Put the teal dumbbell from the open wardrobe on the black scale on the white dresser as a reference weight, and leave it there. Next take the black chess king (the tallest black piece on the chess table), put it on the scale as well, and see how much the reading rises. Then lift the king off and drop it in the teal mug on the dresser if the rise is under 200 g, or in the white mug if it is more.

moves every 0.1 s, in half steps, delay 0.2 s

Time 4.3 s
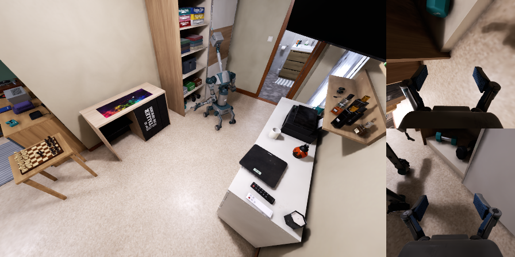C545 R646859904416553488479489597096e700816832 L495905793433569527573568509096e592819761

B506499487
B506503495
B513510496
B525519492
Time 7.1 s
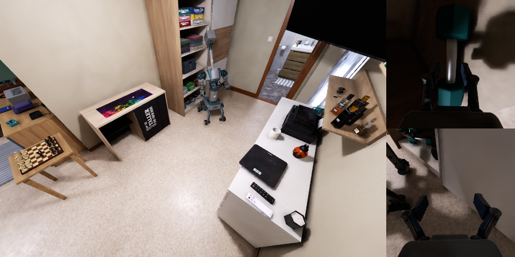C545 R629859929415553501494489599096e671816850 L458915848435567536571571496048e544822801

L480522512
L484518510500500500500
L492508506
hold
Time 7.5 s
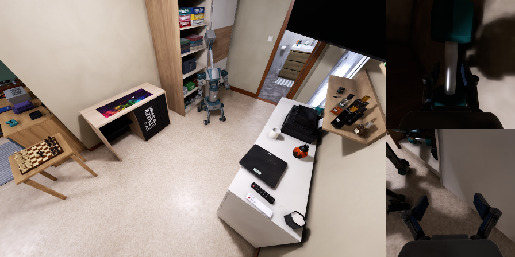C545 R629859929415553501494489599096e671816850 L453921851435567536571571496048e532823805

hold
L500498500500500500460
L500498500500500500460
L500496500500500500460
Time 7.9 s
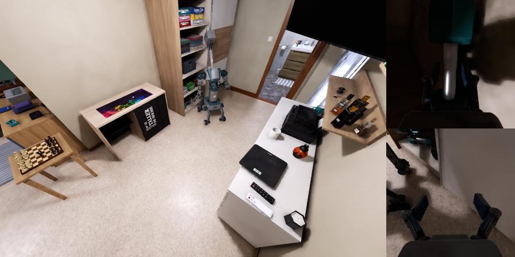C545 R629859929415553501494489599096e671816851 L452922851435567536571571496048e531823805

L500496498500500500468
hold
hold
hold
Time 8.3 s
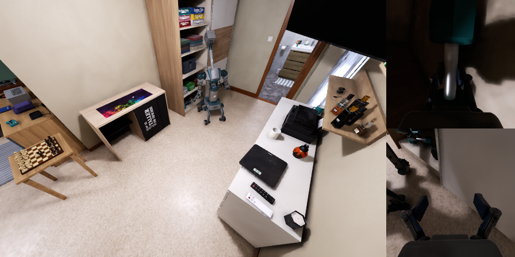C545 R629859929415553501494489599096e671816851 L452922851435567536570571496027e531823806

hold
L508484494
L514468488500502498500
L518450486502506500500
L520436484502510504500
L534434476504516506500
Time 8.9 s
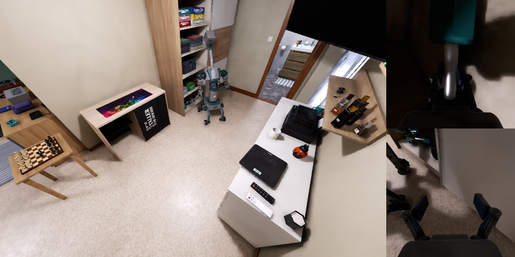C545 R629859929415553501494489599096e671816850 L456918849438569537573569494031e538823801

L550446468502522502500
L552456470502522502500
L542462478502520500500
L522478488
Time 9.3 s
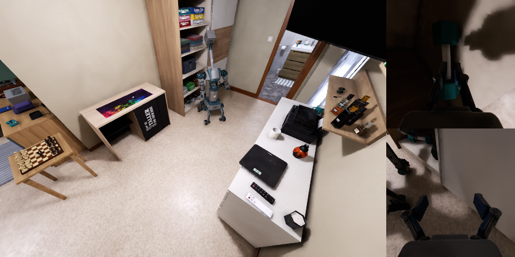C545 R629859929415553501494489599096e672816851 L464907844441567545570570486007e547821788

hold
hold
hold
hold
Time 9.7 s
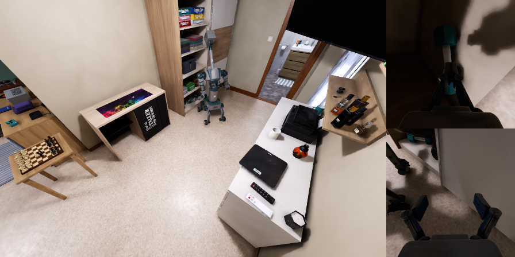C545 R629859929415553501494489599096e671816851 L468904842444567549569570482000e549818778

L500498500500500500540
L500498500500500500540
L500498500500500500540
L500498500500500500537
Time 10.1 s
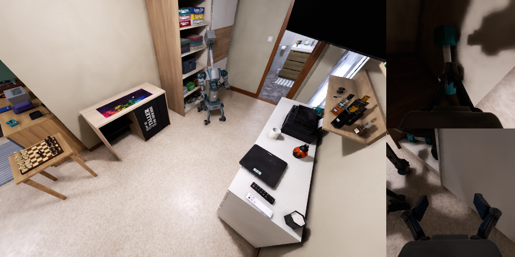C545 R629859929415553501494489599096e671816851 L468904842444567549569570482011e549818778

hold
hold
L498498498
L488502500500494500500
L478506500500488500500
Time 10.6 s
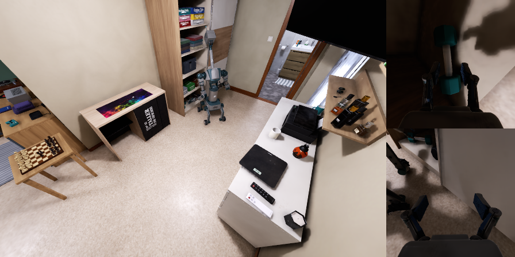C545 R629859929415553501494489599096e671816851 L468904842444567549569570482047e549818778

L470510500500484500500
L466514500500480500500
L462522504500480500500
L460532508500484500500
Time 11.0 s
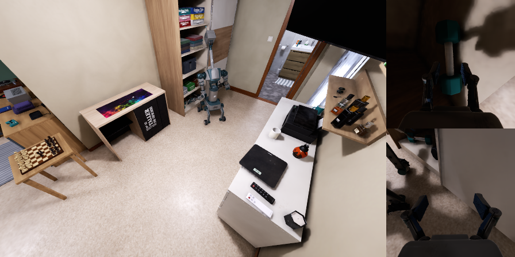C545 R629859929415553501494489599096e671816851 L462906842440567543570571488047e548820787

L466534512
L472532514
L476530514
L478526514
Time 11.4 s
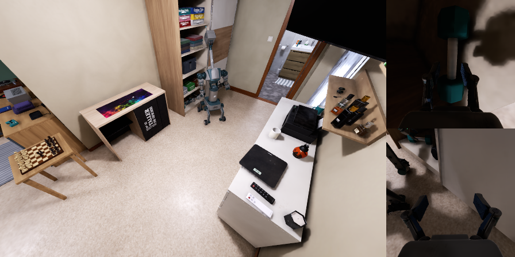C545 R629859929415553501494489599096e671816851 L455912844436567538570571495047e542822795

L480522514
L480522512
L482518512
L486514508
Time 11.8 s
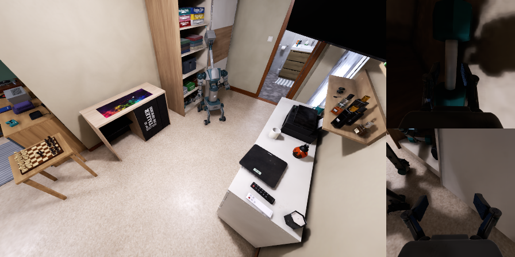C545 R629859929415553501494489599096e671816851 L450919847436567538570571495047e532824799

L494508504
hold
hold
L500496498500500500460
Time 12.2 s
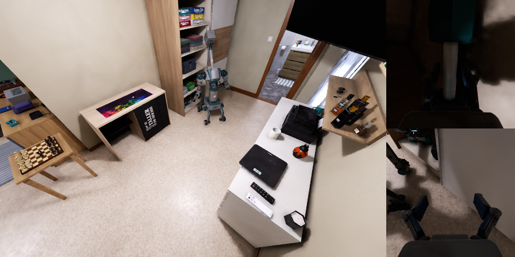C545 R629859929415553501494489599096e671816851 L447922849436567538570571495047e525824802

L500498498500500500460
L500498500500500500460
L500496500500500500465
hold
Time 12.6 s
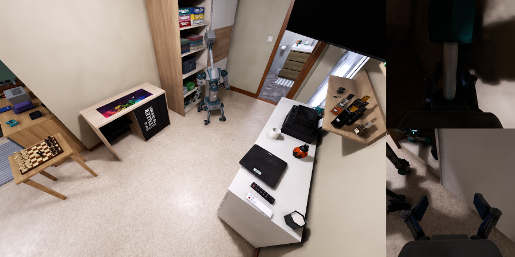C545 R629859929415553501494489599096e671816851 L447922849436567538570571495035e525824802

hold
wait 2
L508482496
L516466490
L522448486500506502500
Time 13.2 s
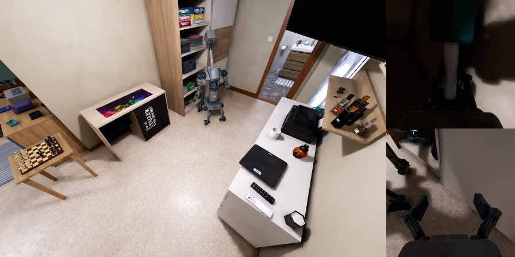C545 R629859929415553501494489599096e671816850 L447922849435566538570571495027e525824802

L526434482502510504500
L546426474502516504500
L556428470502522504500
L554436474504522504500
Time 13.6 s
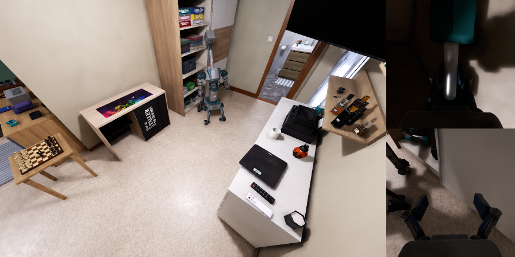C545 R629859929415553501494489599096e672816850 L453916846439569540572569491027e537823794

L544448480504518504500
L532458486502512504500
L520466490502508504500
L508476496
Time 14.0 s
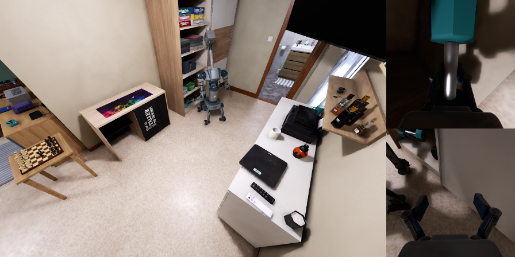C545 R629859929415553501494489599096e672816850 L467904840446568550569569479027e546817773

hold
hold
hold
hold
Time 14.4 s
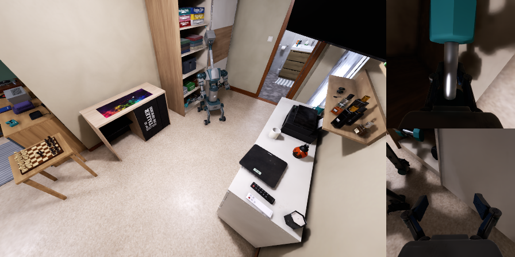C545 R629859929415553501494489599096e671816850 L468902839447567551568570478027e546817771

hold
hold
L500486498
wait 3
B499500499
B496500497
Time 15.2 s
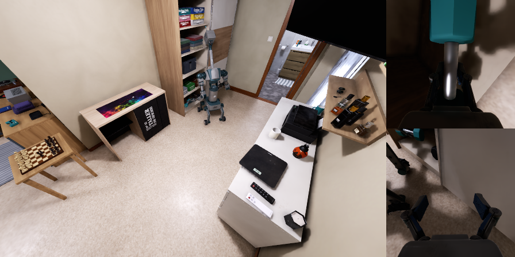C545 R629859929415553501494489599096e671816850 L468902839447567551568570478027e546817771

B492500494
B488500490
B484499486
B480499483
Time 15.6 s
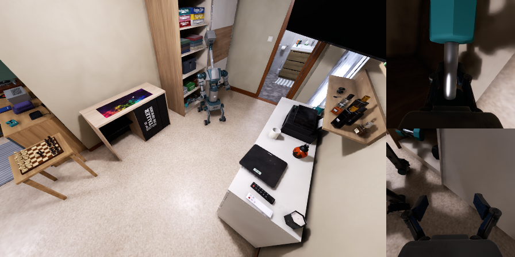C545 R631859927415553502495489599096e673816848 L469902839447567552567570477027e547817770

B476500480
B472500477
B468500473
B464500470
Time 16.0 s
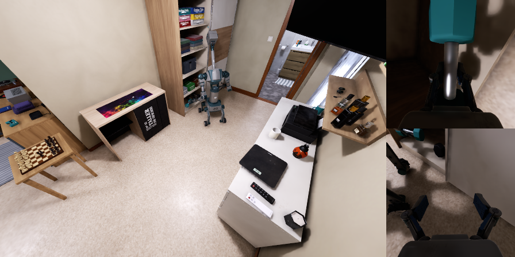C545 R644859913416553507502489599096e680816831 L476902836451567555566570473027e549817762

B460500467
B457500464
B454500461
B450500459
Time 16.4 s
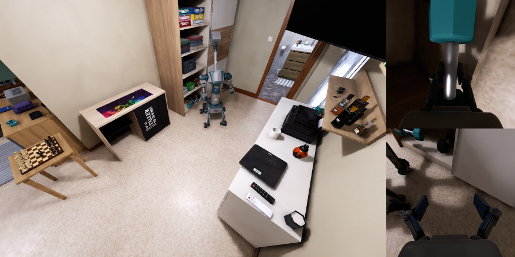C545 R661859891417553516512489599096e689816806 L486902831457567560563570466027e551817750

B447500456
L502486496 B444501454
B442501452
B439501449
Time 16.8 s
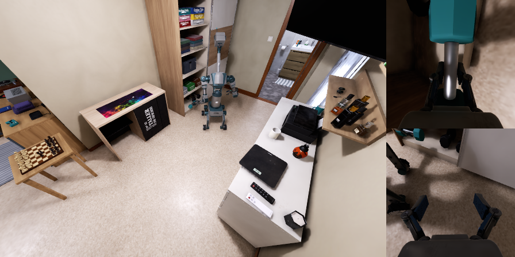C545 R680859859420553527525489596096e696816771 L499902822465567565558570458027e553817734

B437501447
B435501446
B432502444
B430502442
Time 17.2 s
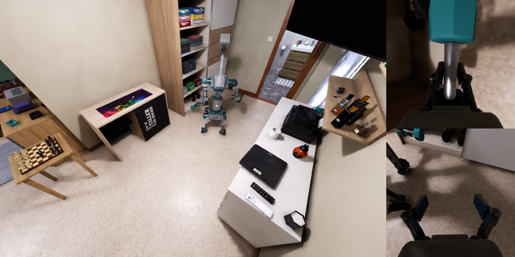C545 R697859817425553539540489591096e699816728 L513902810476567570550570450027e551817714

B430502441
B429502440
B427502439
B426501438
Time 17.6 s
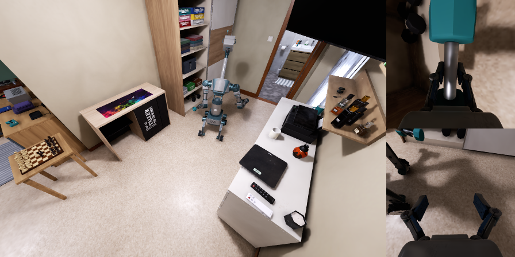C545 R707859774432553550554489584096e696816692 L524902796487567573542570443027e548817698

B426501438
B425502438
B425503438
B424503437
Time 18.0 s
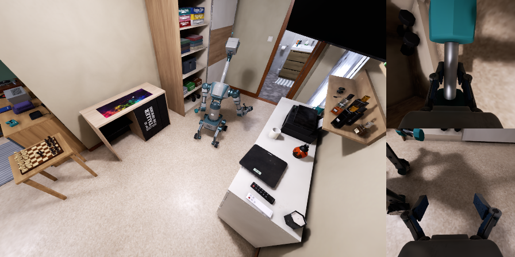C545 R710859714444553564570489570096e679816630 L535902775503567574528571435027e536817671

B426502437
B426501438
B426501439
B428502440
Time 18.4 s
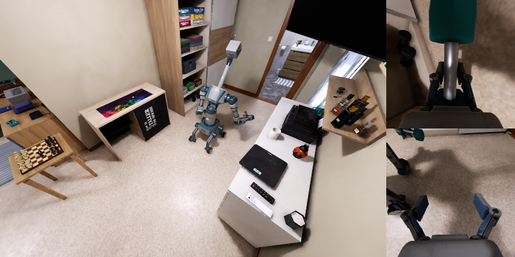C545 R702859668456553572581489557096e661816596 L541902757515567572517570431027e526817656

B429502440
B430502441
B431502443
B433502445
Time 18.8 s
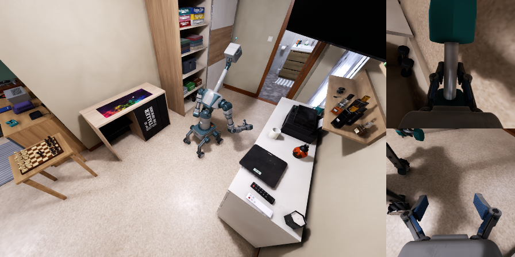C545 R686859619470553579590489542096e632816555 L543902736528567568504570429027e511817640

B435501446
B438501448
B440501450
B443501452
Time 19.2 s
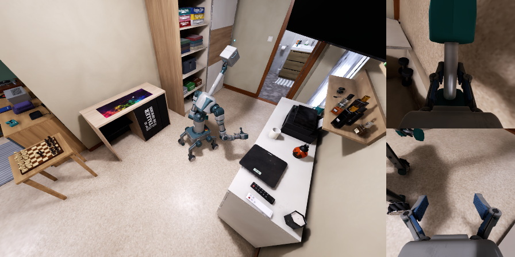C545 R663859577484553583596489526096e598816523 L542902717540567563492570429027e493817627

B446501454
B448500457
B452500460
B455500463
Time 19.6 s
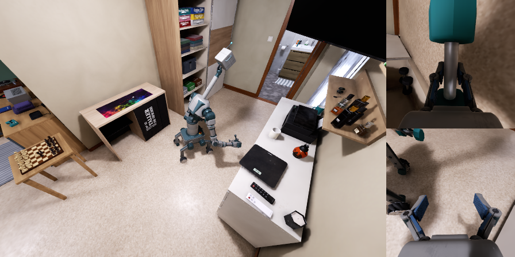C545 R635859542497553585599489510096e558816496 L538902699549567556481570432027e473817618

B458500465
B463500469
B466500472
B470500475
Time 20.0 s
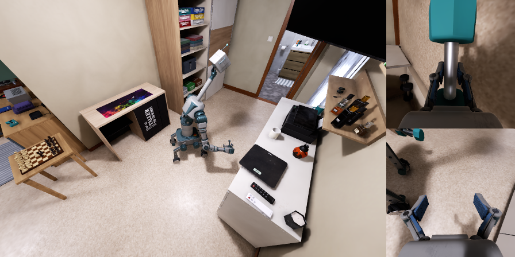C545 R616859523505553585599489501096e537816486 L534902688554567551475570434027e464817614

B473500477
B477500481
B482500485
B486500488
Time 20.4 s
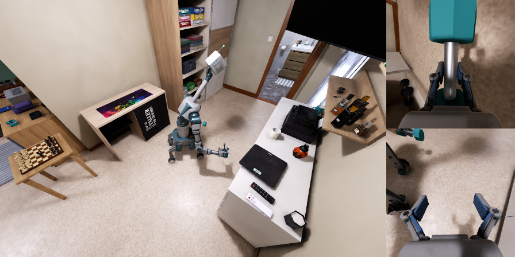C545 R598859509512553584599489493096e514816477 L530902680558567546469570436027e452817612

B490500491
B494499495
hold
hold
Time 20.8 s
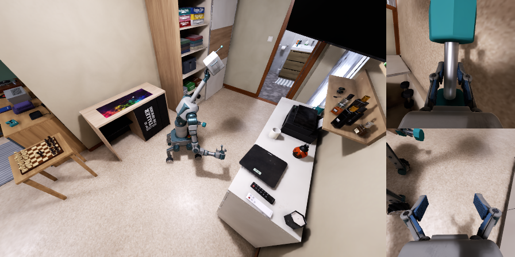C545 R592859504515553583599489490096e507816475 L529902677560567544468570437027e449817611

hold
hold
R486504496500506500500 L500470492502504498500
R472512492500514502500 L504450486502510498500
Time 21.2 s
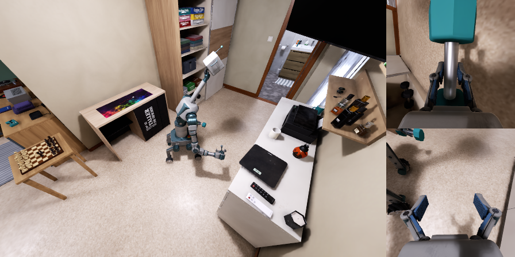C545 R592859504514553583599489490096e507816475 L529902677559567544468570437027e449817611

R460520488500522504500 L510428484502516498500
R452526484498528504500 L516416484502518500500
R442532484500532504500 L528404488502522498500
R440534482500534504500 L538398494502526498500
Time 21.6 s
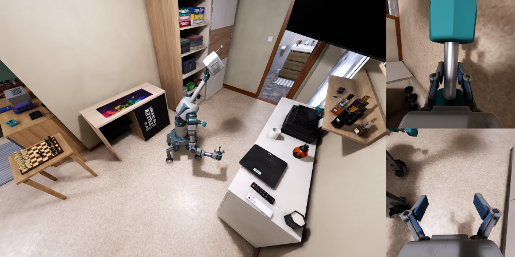C545 R585863502523554581597492477096e499817476 L531893675563567539462570440027e444814611

R438536480498536506500 L546396502502528498500
R438536480498536506500 L554400506500528498500
R438536480498536506500 L560404514500528498500e508504592
R438536480498536506500 L562404516500528498500e518504602
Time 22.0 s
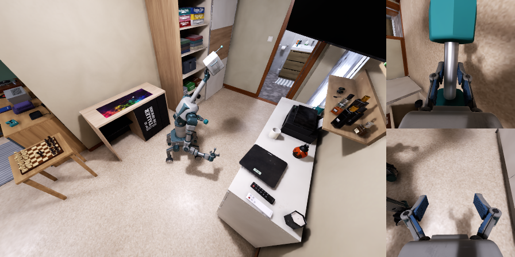C545 R572871497541557571588495453096e480818482 L540873674569568526450570449027e438812617

R440534480498536506500 L560404516502528498500e526500600
R440534482500536506500 L560406516502528498500e536496602
R438536480500536504500 L560402516502526498500e544494600
R438538478498536504500 L556400514500524500500e550490596
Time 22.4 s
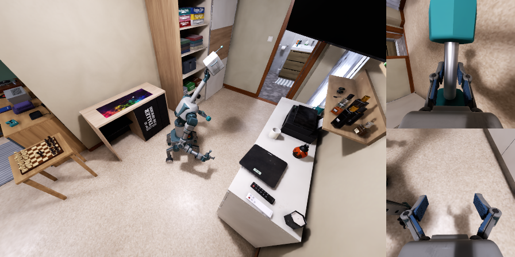C545 R559879493556561557572498431096e464816492 L553856677572568509440569460027e440812638

R438536480498536506500 L554398512500522498500e554486588
R438536480498536506500 L552396510502522498500e558482582
R436538478498536506500 L550394510502520498500e562480576
R438536478498534506500 L548394508502516498500e564478570
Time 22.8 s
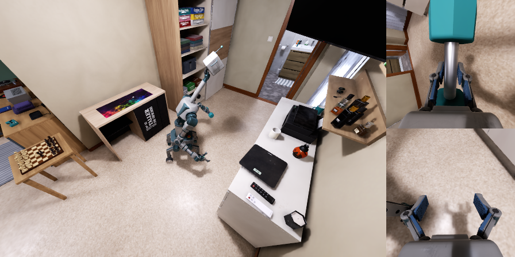C545 R544888487568564536548500412096e452812507 L567836681572569494432568473027e452809663

R446530482500530506500 L546394506502514496500e564474564
R456524486500524504500 L542392504502514496500e564472560
R466518488498518502500 L540390502500512496500e566468556
R476512492498512502500e494494508 L538390500500510498500e566466552
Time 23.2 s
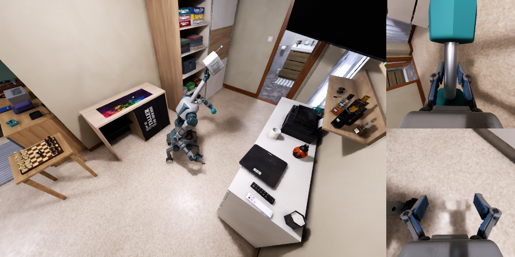C545 R532895483571567520527500404096e449810515 L578816682571569485430569482027e465804677

R490506496500506502500e494496498 L536390498502508496500e566462546
L534388496502506496500e564460542
L532390494502504496500e564456538
L532388496502504496500e564454536
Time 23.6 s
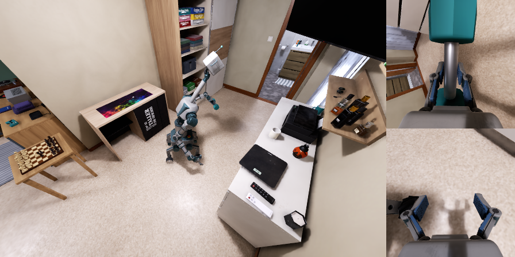C545 R529897482571568516521500402096e448809516 L587795682570568480429569487027e479795688

L530390496500506496500e564450532
L528394496500506496500e562450526
L524406496e552458520
L518420496502502496500e544466512
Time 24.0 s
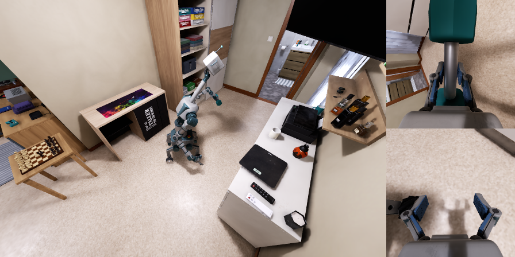C545 R529897482571568516521500402096e448809516 L595775682570568477429570490027e493785696

L512440498500504496500e532476506
L506452498e520484504
L500470498e510494502
Le504498500
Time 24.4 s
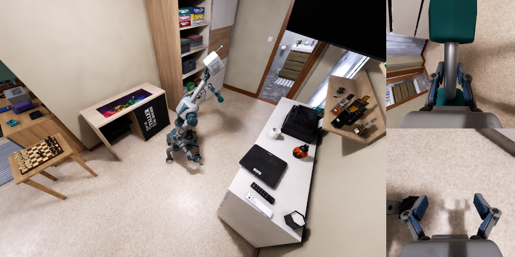C545 R529897482571568516521500402096e448809516 L599765682570567476429570491027e499779697

hold
hold
hold
hold
R498496498 L494484496
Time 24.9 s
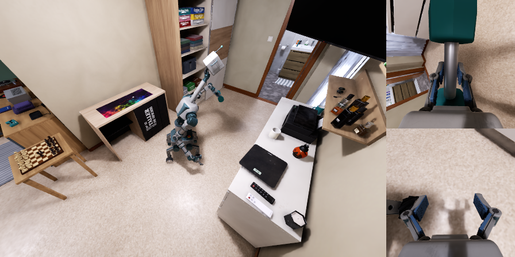C545 R529897482571568516521500402096e448809516 L599764682570567476430571491027e500778698

L492482494
L492482494
hold
hold
R500498498
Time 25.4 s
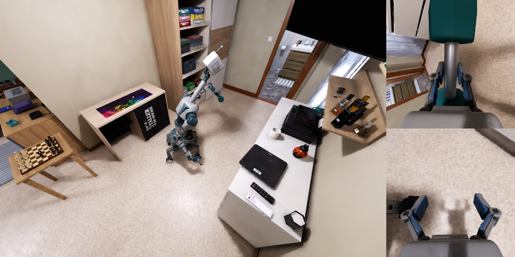C545 R529897482571568516521500402096e448809516 L599763681570567476430571491027e500778698

R502494498500500498500 L494478498
R504484500e498490496 L494468498500500496500e498480504
R504474500e496478492 L494454498e496466502
R504464500502500498500e496470492 L490444498e498458498
R502458500502500498500e492464494 L492438496e500452496
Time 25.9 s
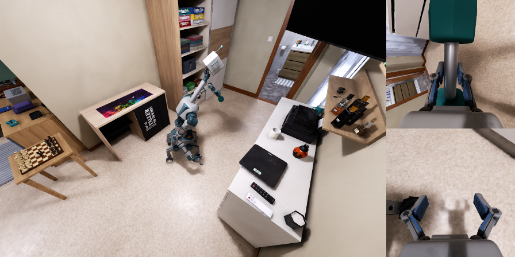C545 R530896482572568516521500402096e447808516 L599762681571567476430571491027e500777698

R502450500e490460496 L494436498e502448496
R500442500e486458496 L494428498500500498500e504444498
R500448500e488460496 L492434498e502450496
R498458498e494464496 L492442498e500454494
